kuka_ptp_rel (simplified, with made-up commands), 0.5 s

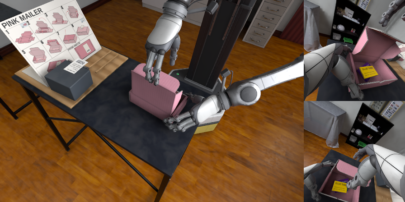R joints 76 36 -93 104 37 -70 110, 671 -4 941, 1 12 -99, 99 -12 -1, 85, tips 10 1 134, 25 102 136, 7 102 136, -11 43 71. L joints 32 36 -68 77 4 0 117, 648 54 779, -3 -85 -53, -100 1 5, 104, tips 7 24 126, 25 -127 126, 7 -126 126, -11 -127 122. Torso joints 782. Base. Camera 1060 160 1308, -57 -28 -78, -52 85 7

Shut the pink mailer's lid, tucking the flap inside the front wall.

R: PTP_REL {A1 -2.11, A2 1.65, A3 -0.75, A4 1.45, A5 -2.60, A6 0.88, A7 0.28}
R: GRIP(73.4)
R: SET_thumb({thumb_x 1.1, thumb_y 8.2, thumb_z 0.0})
R: SET_index({index_x 0.0, index_y -6.0, index_z 0.0})
R: SET_middle({middle_x 0.0, middle_y -7.3, middle_z 0.0})
L: PTP_REL {A1 -0.33, A2 -0.42, A3 0.51, A4 0.25, A5 -0.20, A6 -0.84, A7 -0.08}
L: SET_thumb({thumb_x 1.0, thumb_y -7.6, thumb_z 3.7})
L: SET_index({index_x 0.1, index_y 7.9, index_z 5.0})
L: SET_middle({middle_x 0.1, middle_y 6.1, middle_z 5.1})
L: SET_ring({ring_x -0.1, ring_y 6.8, ring_z 5.0})
